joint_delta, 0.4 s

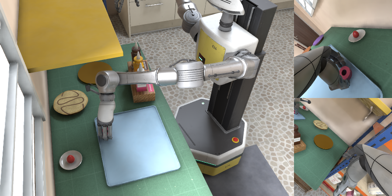R joints 83 119 -48 112 -70 81 -158, 407 -419 1064, 0 0 -100, 100 0 0, 104, tips 9 -10 133, 25 112 135, 7 113 135, -11 113 131. L joints 108 35 -109 74 87 -85 119, 793 180 846, 0 0 -100, -46 -89 0, 49, tips 13 -17 134, 25 -82 135, 6 -84 135, -11 -83 131. Torso joints 481. Base. Camera 960 938 1815, -31 -63 -71, -90 44 0

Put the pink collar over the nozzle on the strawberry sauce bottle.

L497500500500498502502488t501494500i500507500m501507500r500508500 B500500500
